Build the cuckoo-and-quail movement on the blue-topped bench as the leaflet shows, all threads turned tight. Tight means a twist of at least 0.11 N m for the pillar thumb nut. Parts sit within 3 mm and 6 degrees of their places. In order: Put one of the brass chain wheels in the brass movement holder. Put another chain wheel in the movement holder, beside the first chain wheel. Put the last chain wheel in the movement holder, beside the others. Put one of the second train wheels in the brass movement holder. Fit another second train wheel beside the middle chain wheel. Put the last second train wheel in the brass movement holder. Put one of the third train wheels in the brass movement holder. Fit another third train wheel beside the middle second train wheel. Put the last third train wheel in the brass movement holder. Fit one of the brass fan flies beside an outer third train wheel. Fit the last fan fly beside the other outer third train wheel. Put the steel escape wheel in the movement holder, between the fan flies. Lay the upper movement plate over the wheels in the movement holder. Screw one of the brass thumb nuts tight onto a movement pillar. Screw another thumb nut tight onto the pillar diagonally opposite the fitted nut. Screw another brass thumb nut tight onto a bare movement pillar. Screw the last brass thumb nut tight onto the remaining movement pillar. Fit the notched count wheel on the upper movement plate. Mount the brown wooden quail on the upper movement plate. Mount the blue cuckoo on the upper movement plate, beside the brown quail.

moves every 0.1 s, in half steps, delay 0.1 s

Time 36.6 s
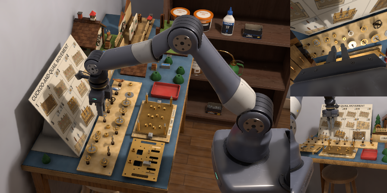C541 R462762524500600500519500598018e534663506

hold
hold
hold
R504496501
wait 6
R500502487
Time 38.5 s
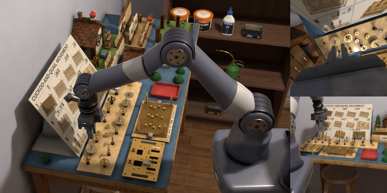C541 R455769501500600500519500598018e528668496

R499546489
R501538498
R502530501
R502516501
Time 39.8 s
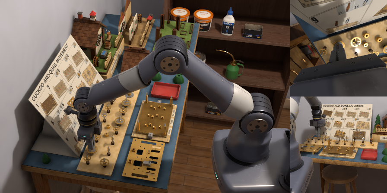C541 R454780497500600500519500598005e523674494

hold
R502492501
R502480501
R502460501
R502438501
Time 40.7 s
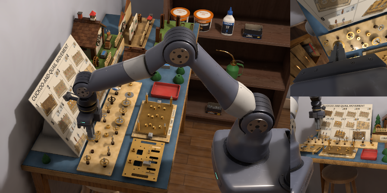C541 R456763498500600500519500598005e529666494

R571488534
R586494541
R594496543
R597498544
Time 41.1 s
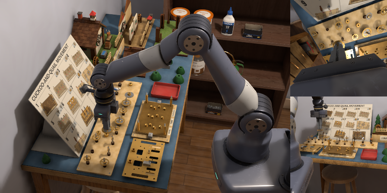C541 R472761505500600500519501598005e540657497

R594498543
R594498543
R594498543
R594498543
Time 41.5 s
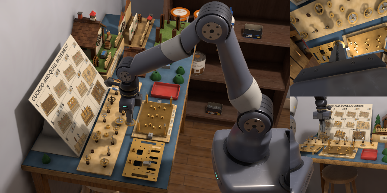C541 R492761515500600500519501598005e553649500

R592498542
R590498542
R577504536
R559516526
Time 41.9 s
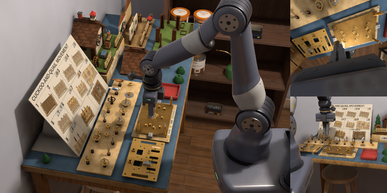C541 R510761523500600500519501598005e566644502

R535530515
R517542507
R505544504
R502538501
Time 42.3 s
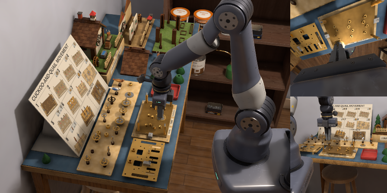C541 R518769527500600500519500598005e566644504

R500524500
R500510500
R500504500
hold
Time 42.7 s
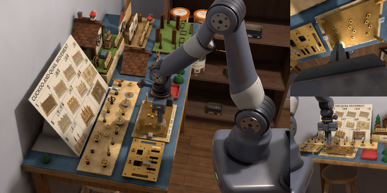C541 R518773527500600500519500598005e562646507

hold
hold
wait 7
R499506502
R499514504
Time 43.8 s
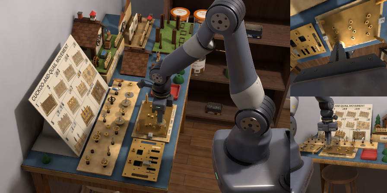C541 R518773527500600500519500598005e562646507

R501516504
R502516501
R500510500
R500506500
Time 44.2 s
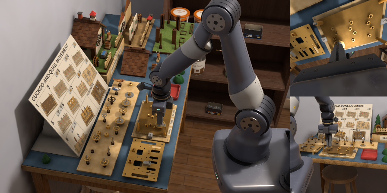C541 R518777528500600500519500598005e559647508

hold
hold
R500500500500500500512
hold
hold
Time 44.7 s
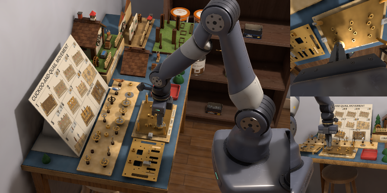C541 R518777528500600500519500598007e558648508

R502500501
R502498501
R502486501
R500472500
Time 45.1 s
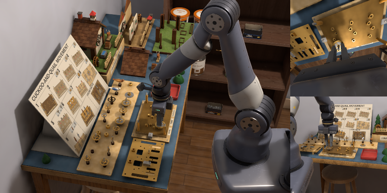C541 R518777528500600500519500598017e558648508

R493458502
R480454504
R455468510
R431488515
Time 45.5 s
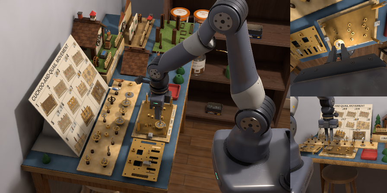C541 R516769528500600500519500598017e563645506

R411500519
R400504520
R397504521
R397504521
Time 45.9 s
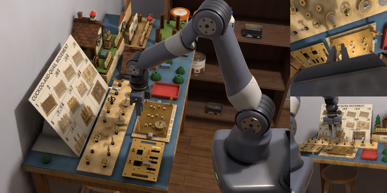C541 R495768532501600500519500598017e553650509

R418510517
R440518513
R467534507
R489546503
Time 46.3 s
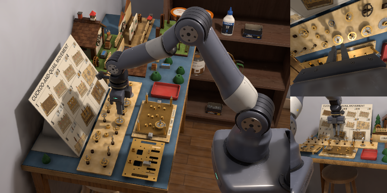C541 R479771536501600500519500598017e540659512

R498544499
R502532501
R502518501
R502508501
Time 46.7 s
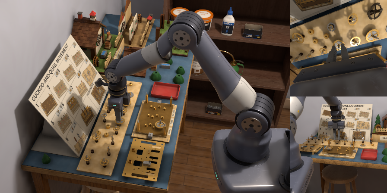C541 R478780536500600500519500598017e535664514

hold
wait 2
R502498499500500500483
hold
hold
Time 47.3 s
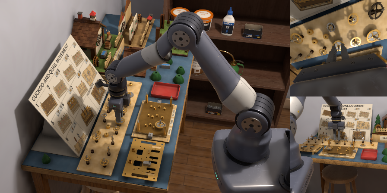C541 R478781536500600500519500598015e535665514

hold
hold
hold
R502492501
R502480501
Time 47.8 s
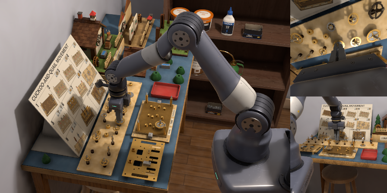C541 R478780536500600500519500598005e535665514

R502458501
R500432500
R508424502
R520432502
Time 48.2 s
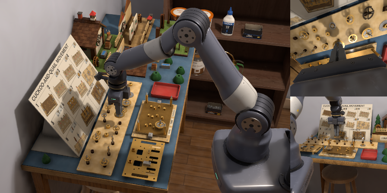C541 R478770536500600500519500598005e539661513

R541454504
R569476508
R589492510
R603496512
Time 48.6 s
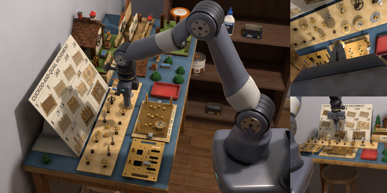C541 R489762537500600500519500598005e549653511

R605498513
R607500511
R597504511
R575510508
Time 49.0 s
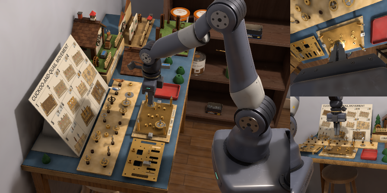C541 R511762540500600500519500598005e563646509

R551524505
R526540504
R510548501
R502540501
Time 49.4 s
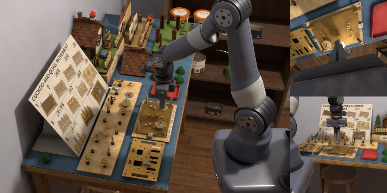C541 R521768541500600500519500598005e566645510

R500526500
R500514500
hold
hold
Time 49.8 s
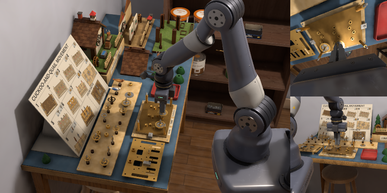C541 R521774541500600500519500598005e562647513

hold
R500506500
R500512500
R502516499
R502514499
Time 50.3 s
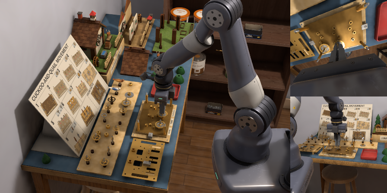C541 R521775541500600500519500598005e561648514

R500510500
R500504500
R500502500
hold
hold
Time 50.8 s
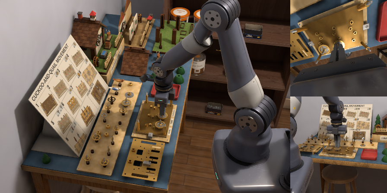C541 R521777541500600500519500598005e559649515

R500502500499500502512
hold
hold
hold
R502492501
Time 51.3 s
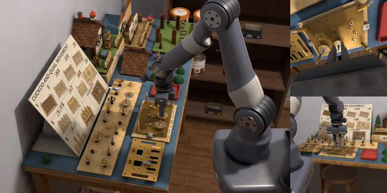C541 R520778541500600500519500598017e559649515

R502482501
R498468501
R493454504
R482458511
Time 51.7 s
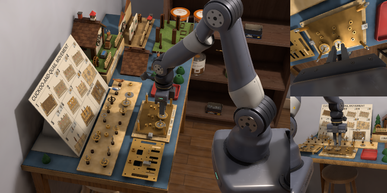C541 R520774541500600500519500598017e562647514

R461472524
R442490535
R426500545
R418504550
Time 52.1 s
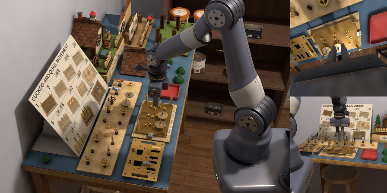C541 R512768546500600500519500598017e561648514

R415506552
R419504549
R421502547
R434508539
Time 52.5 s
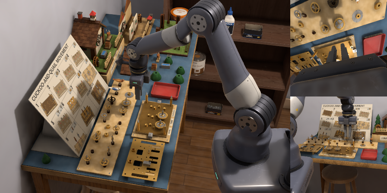C541 R494768557500600499519501598017e549657521

R454520528
R474532515502500501500
R490544505
R500542500
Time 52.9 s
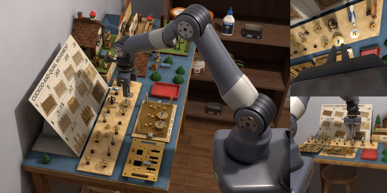C541 R483773563500600500519500598017e541665526

R504534499
R502520499
R502510499
hold
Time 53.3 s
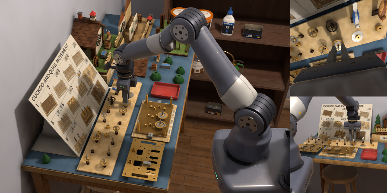C541 R483780563500600500519500598017e538669528

R502500501
hold
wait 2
R501498498500500500483
hold
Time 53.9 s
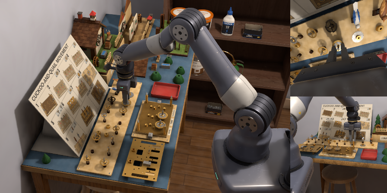C541 R483781563500600500519500598017e538669528

hold
hold
hold
hold
R502492501
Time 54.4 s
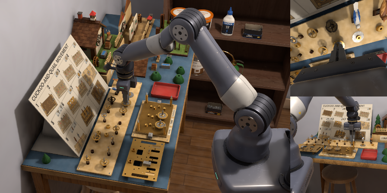C541 R483781563500600500519500598005e538669528

R502480501
R502458501
R502434501
R507424498
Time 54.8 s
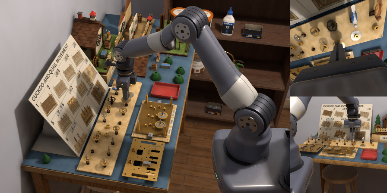C541 R483775563500600500519500598005e539667527

R518432495
R538454491
R563476486
R585490480
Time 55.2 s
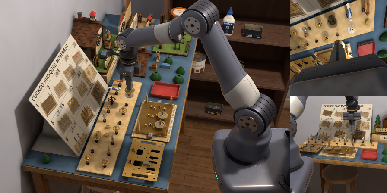C541 R489762562500600500519500598005e546659523

R599496478
R603498477
R606498475
R590502477
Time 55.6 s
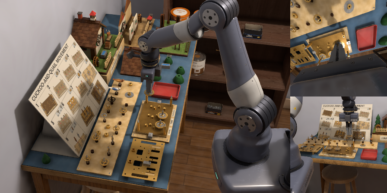C541 R510762557499600500519500598005e559650518

R572510482
R545526490
R523542494
R509546498
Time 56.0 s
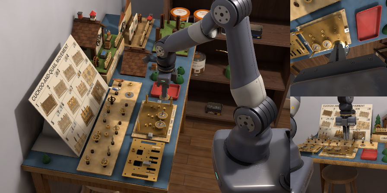C541 R523765554500600500519500598005e567646516

R502540501
R500528500
R501512498
R501504498
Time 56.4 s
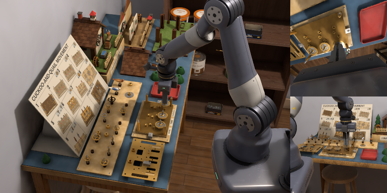C541 R523773554500600500519500598005e563649520

hold
R500500500
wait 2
R500504500
R500508500
